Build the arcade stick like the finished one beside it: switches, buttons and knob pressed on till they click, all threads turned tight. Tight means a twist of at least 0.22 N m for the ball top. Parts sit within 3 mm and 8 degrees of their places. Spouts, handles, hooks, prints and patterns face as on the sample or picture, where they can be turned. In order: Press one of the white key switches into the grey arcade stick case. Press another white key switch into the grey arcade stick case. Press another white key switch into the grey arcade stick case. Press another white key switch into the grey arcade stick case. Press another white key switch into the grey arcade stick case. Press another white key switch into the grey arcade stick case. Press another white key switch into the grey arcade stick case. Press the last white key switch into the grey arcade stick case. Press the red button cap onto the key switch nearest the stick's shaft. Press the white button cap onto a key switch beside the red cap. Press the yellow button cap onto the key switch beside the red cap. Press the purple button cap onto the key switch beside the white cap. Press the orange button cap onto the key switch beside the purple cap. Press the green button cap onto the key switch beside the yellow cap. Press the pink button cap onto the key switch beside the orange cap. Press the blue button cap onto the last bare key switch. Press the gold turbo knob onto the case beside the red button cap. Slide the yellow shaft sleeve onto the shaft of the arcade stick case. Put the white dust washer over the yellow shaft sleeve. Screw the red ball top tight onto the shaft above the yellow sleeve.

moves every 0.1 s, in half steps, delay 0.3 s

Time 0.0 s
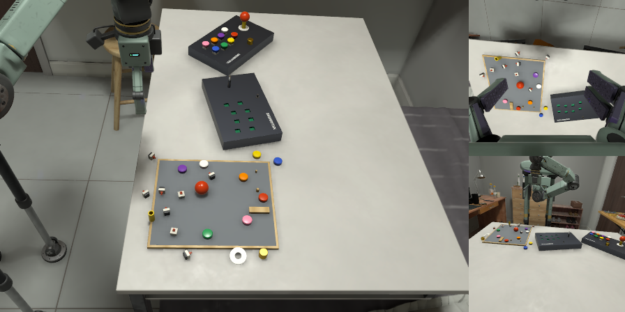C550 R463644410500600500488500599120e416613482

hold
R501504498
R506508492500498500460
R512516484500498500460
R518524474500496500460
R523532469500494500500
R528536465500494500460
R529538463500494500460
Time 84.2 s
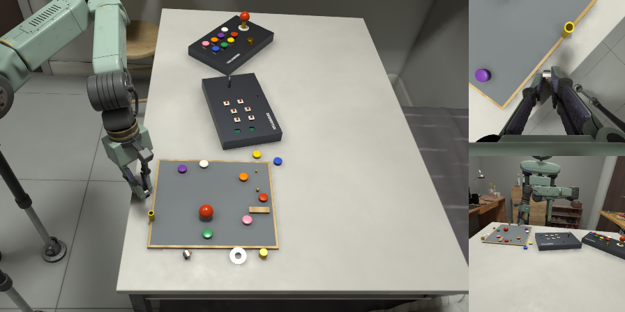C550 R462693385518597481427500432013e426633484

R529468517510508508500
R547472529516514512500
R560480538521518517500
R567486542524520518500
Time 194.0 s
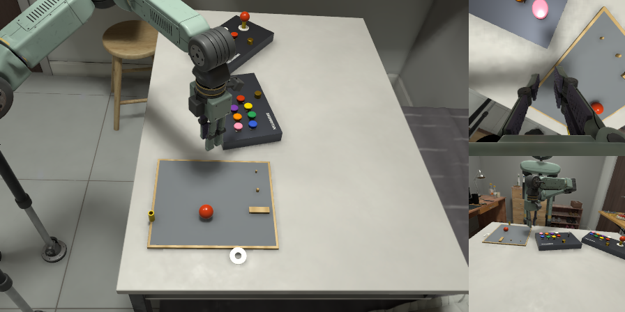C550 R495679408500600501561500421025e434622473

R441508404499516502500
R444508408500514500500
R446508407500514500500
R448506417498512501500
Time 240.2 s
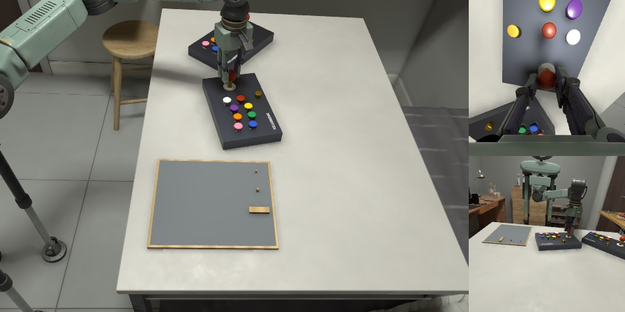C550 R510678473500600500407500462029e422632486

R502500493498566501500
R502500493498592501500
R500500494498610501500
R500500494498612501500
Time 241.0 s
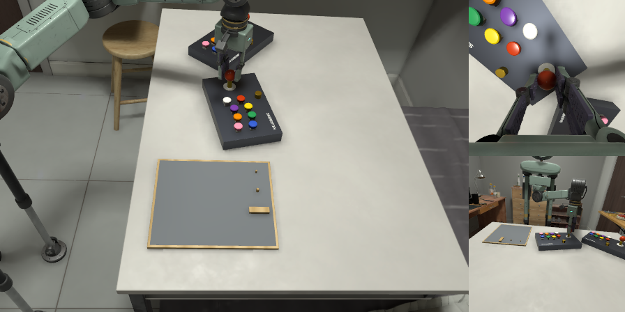C550 R510678473500600500420500560029e422634486

R499500496499570502500
hold
R502502499500504500500
hold
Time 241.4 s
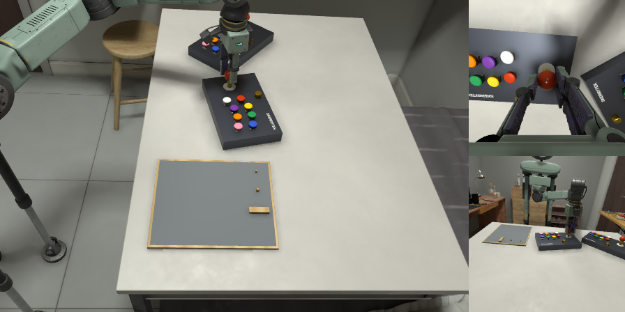C550 R510678473501600500482500598032e423636486

R500500500
R500500500500492500500
R500500500500456500500
R500500500500414500500
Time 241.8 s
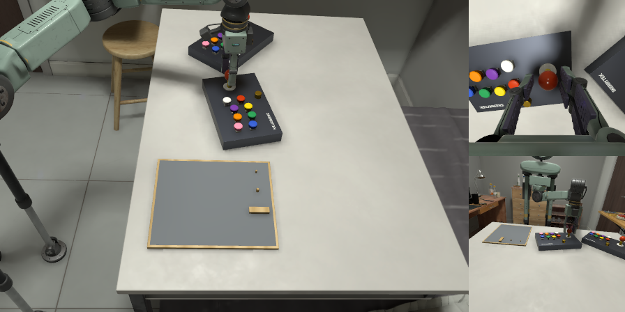C550 R510678472500600500487500599044e423636486

R500498500500392500500
R500498500500388500500e500498500
R498500501500388500500
R500502500500386500500
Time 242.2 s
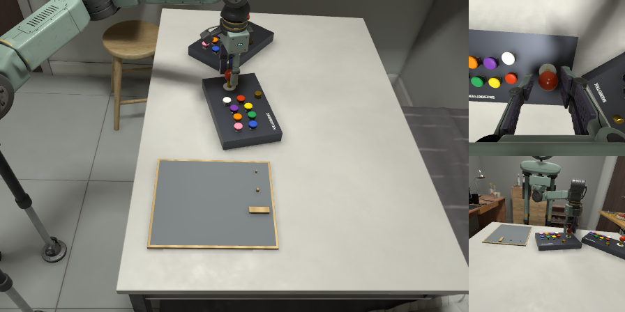C550 R510678472500600500450500586044e423635486

R500500500500386500500
R500498500500388500500
R500500500500386500500
R500500500500388500500
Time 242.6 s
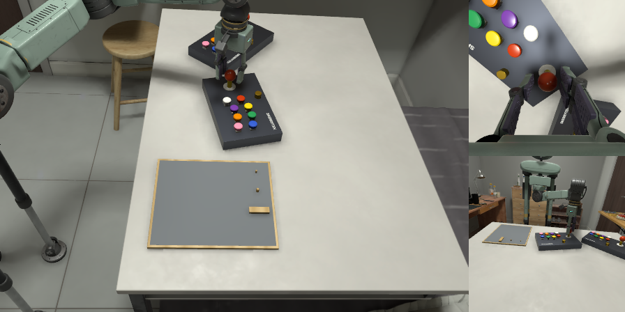C550 R510678472500600500403500524044e422634486

R500500500500386500500
R500500500500388500500
R500500500500386500500
R501500502500388500500
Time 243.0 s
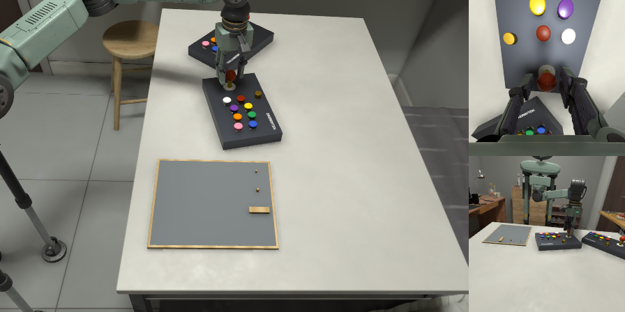C550 R510678472500600500415500447044e422632486

R501500502500388500500
R500500500500388500500
R500500500500386500500
R498500501500388500500
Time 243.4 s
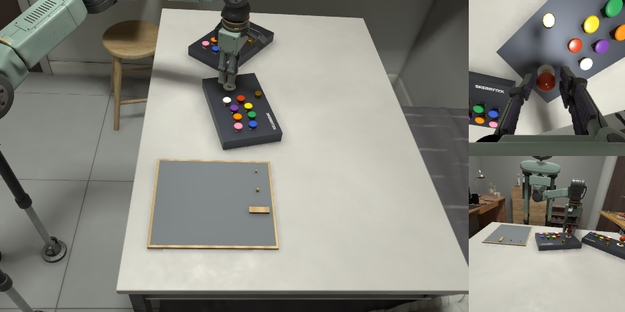C550 R510678473500600500480500402044e422629485

R500500500500388500500
R500500500500386500500e498492499
R499500498500388500500
R500500500500388500500
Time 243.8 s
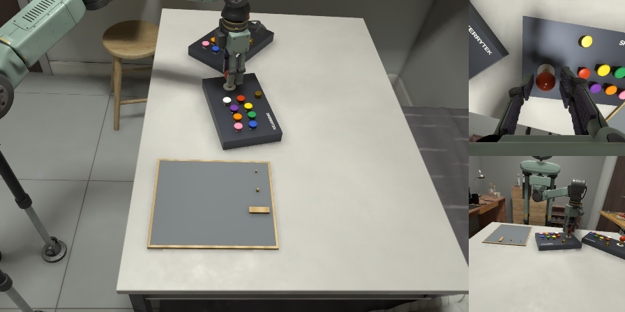C550 R510678473500600500557500418044e421626485

R500498500500386500500
R500500500500388500500
R500500500500386500500
R500500500500388500500
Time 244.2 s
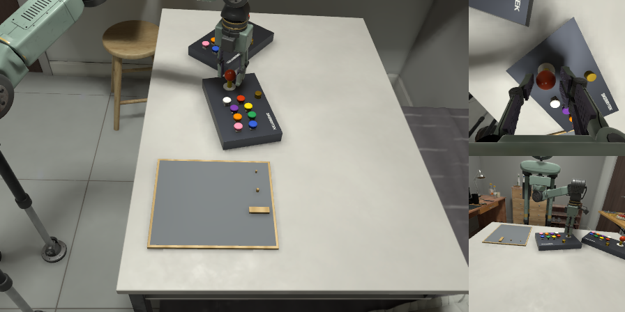C550 R510678473500600500599500484044e421624484

R500498500500388500500
R500500500500396500500
R500500500500430500500
hold
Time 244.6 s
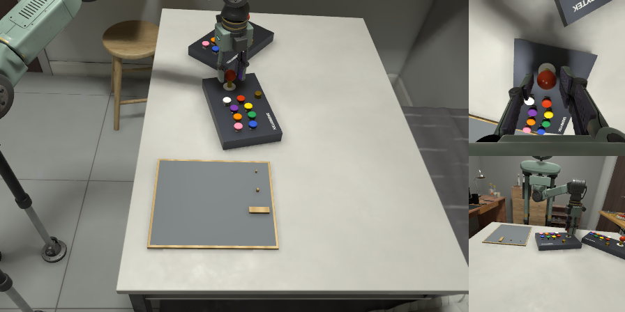C550 R510678472500600500580500560044e420619483

hold
hold
R500500500500504500478
R500500500500514500500
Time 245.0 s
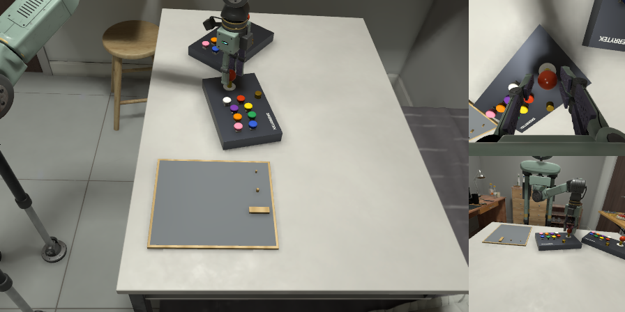C550 R510678472500600500550500587044e420618482

R500500500500550500500
R500500500500588500500
R500500500500610500500
R500500500500612500500
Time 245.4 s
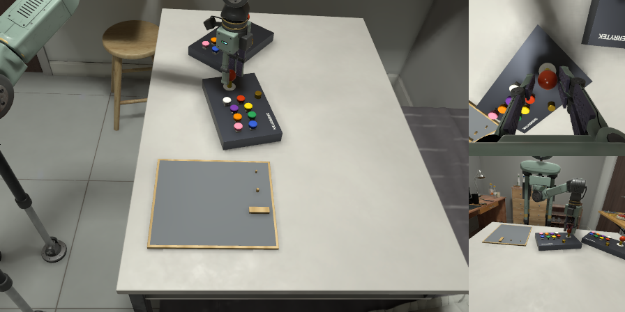C550 R510678472500600500562500579033e420618482

R500500500500612500500
R502500499500610500500
R502500499500612500490
R502500499500608500500
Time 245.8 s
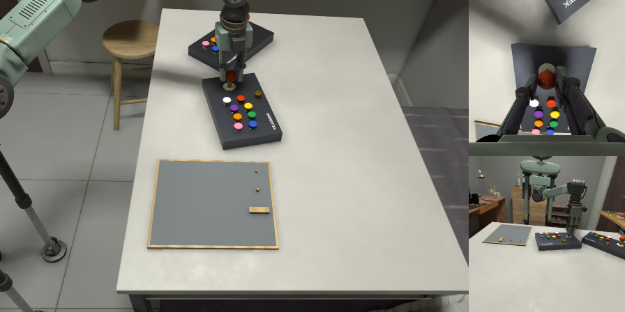C550 R510678473500600500600500502030e420622484

R502500499500584500500
R502500499500556500500
R504500499500542500500
R504500499500538500500
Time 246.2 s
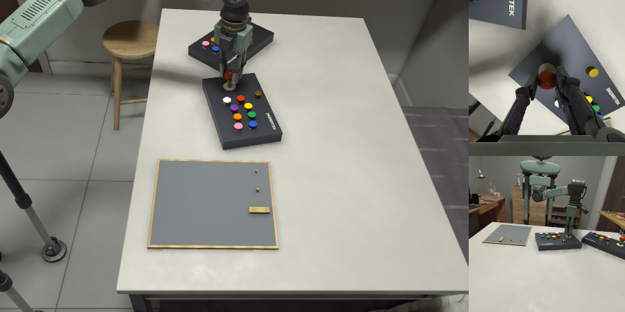C550 R510678473500600500582500443029e421625485

R504500499500538500500
R503500497500542500500
R503500497500566500500
R503500497500594500500
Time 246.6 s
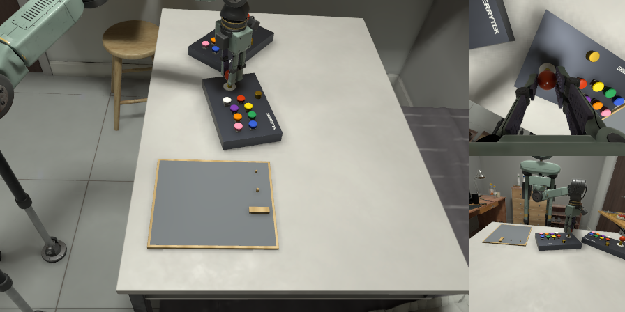C550 R510678473500600500563500422029e421626485

R503500497500610500500
R503500497500610500500
R503500497500612500500
R503500495500612500500
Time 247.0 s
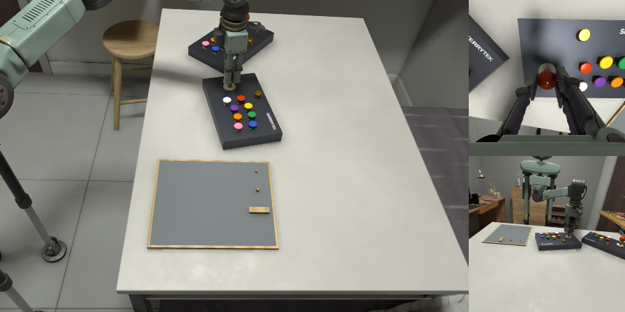C550 R510678473500600500508500400029e421628486

R503500495500614500500
R503500495500616500500
R503500495498612501500
R503500495498606501500
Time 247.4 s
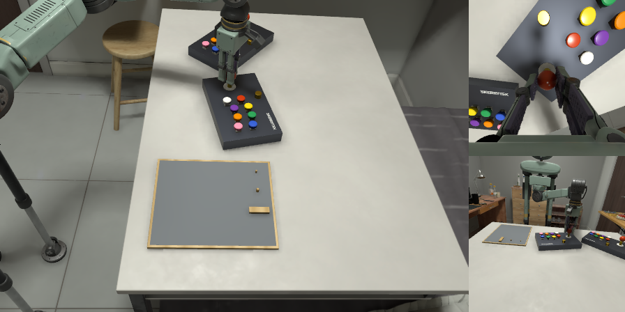C550 R510678473500600500434500425029e422631486

R500500494498582501500
R500500494498556501500
R500500494498542501500
R500500494498538501500
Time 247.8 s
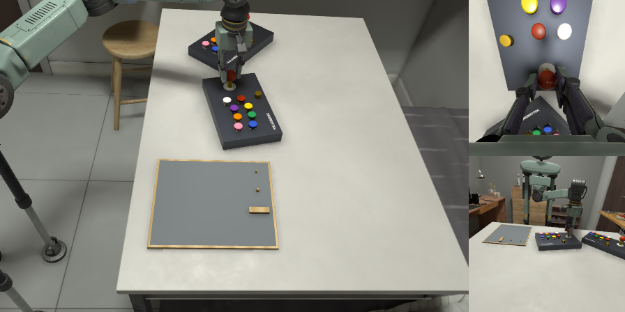C550 R510678473500600501401500486029e422633486

R500500494498538501500
R500500494498542501500
R500500494498568501500
R500500494498594501500
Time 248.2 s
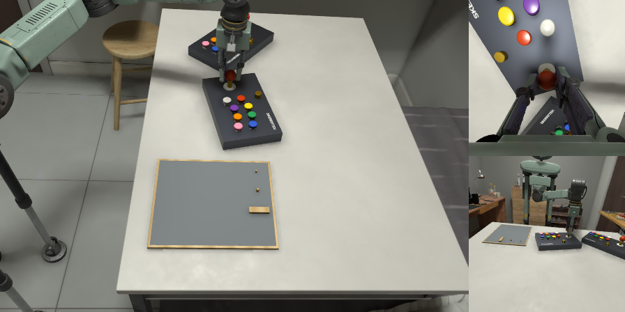C550 R510678473500600501401500515029e422633486

R500500494498608501500
R498500494499614502500
R498500494501612502500
R499500496501604502515
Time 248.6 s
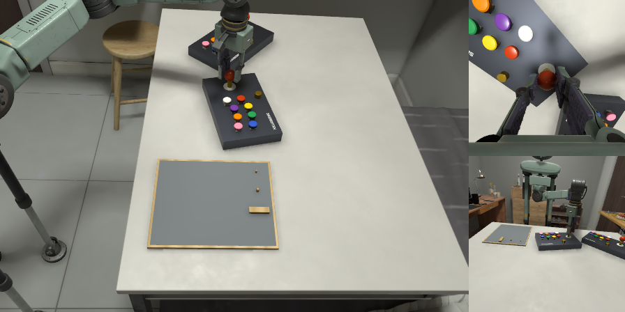C550 R510678473501600500427500568029e422635486

R499500496501568502500
hold
R500500500500504500500
R500500500500492500500
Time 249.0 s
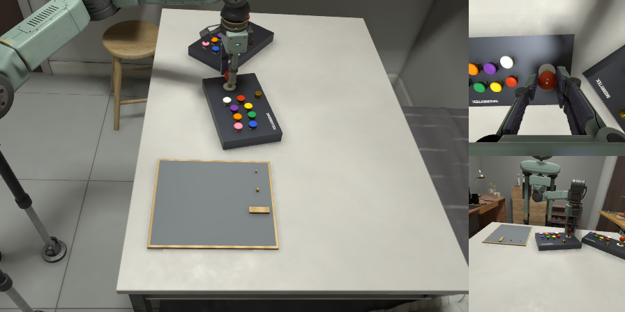C550 R510678472500600500486500599037e423636486

R500500500500456500500
R500500500500414500500e500502500
R500500500500390500500
R500500500500388500500
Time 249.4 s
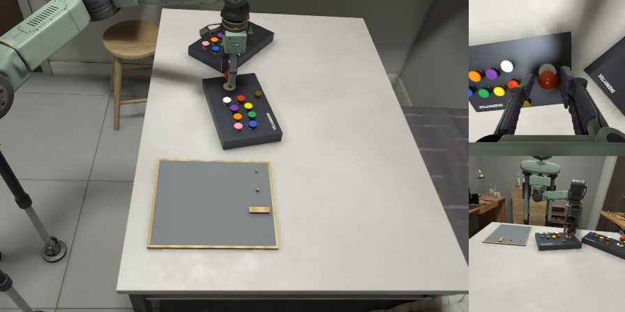C550 R510678472500600500477500597044e423635486

R500500500500388500500
R500500500500388500500
R500500500500390500500
R500500500500388500500
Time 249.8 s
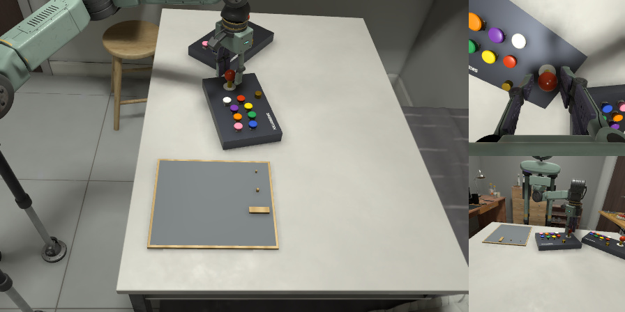C550 R510678472500600500414500552044e423635486

R500500500500388500500
R500500500500386500500
R500500500500388500500
R500500500500388500500
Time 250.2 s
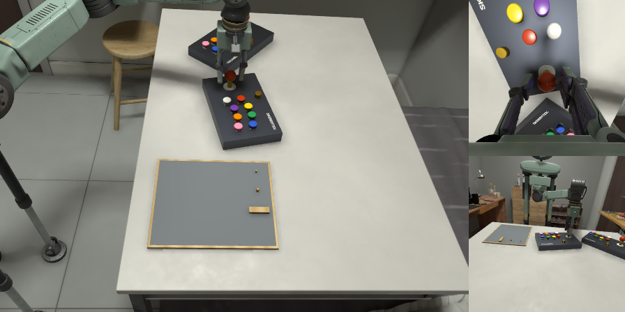C550 R510678472500600500403500475044e422633486

R500500500500388500500
R500500500500388500500
R500500500500386500500
R498500501500388500500
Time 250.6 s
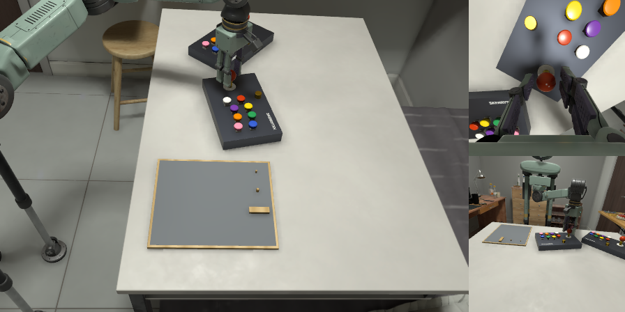C550 R510678472500600500451500413044e422631486

R499500502500386500500e498496501
R500500500500386500500
R502500499500388500500
R500500500500390500500
